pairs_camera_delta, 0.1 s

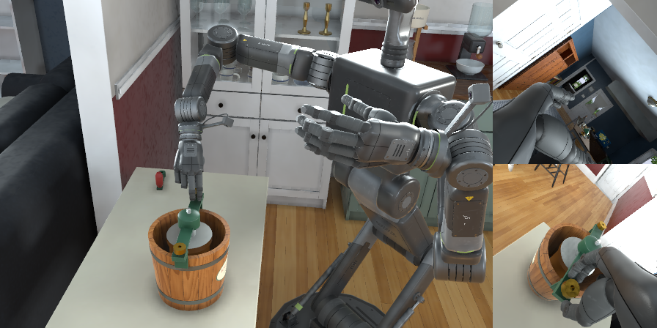R -137 73 1313, -3 86 50, 5 50 -86, 36, tips 15 21 124, 24 72 125, 6 73 125, -10 41 66, -22 39 60. L 125 -86 727, -73 -49 48, 64 -26 72, 96, tips 15 12 123, 21 -106 124, 4 -106 125, -13 -107 122, -28 -104 102. Base. Camera 964, 4 -87 -50

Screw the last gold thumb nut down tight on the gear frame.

R: position x=+0 y=+0 z=+0 rotation rx=+0.6 ry=-16.5 rz=-9.0 grip=+1 thumb thumb_x=+0 thumb_y=+0 thumb_z=+0 index index_x=+0 index_y=+0 index_z=+0 middle middle_x=+0 middle_y=+0 middle_z=+0 ring ring_x=+0 ring_y=+0 ring_z=+0 little little_x=+0 little_y=+0 little_z=+0 | L: position x=+0 y=+0 z=+0 | base forward=+0 left=+0 turn_left=+0.0
